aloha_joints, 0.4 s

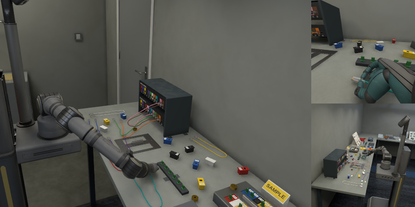R joints 83 80 41 55 14 63 -52, 420 -353 9, 12 68 -72, 98 -17 0, 1, tips 15 28 90, 16 47 92, 5 37 54. Torso joints 585. Base. Camera -6 -1192 706, 44 82 -36, 89 -45 5
[1.455, 1.401, 0.718, 0.959, 0.244, 1.102, -0.910, 0.02, 0.015, 0.028, 0.090, 0.016, 0.047, 0.092, 0.005, 0.037, 0.054, 0.585, 0.000, 0.000, 0.000]

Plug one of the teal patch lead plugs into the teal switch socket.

[1.461, 1.488, 0.790, 0.696, 0.416, 1.415, -0.625, 0.01, 0.016, 0.035, 0.087, 0.017, 0.039, 0.087, 0.005, 0.037, 0.053, 0.585, 0.000, 0.000, 0.000]
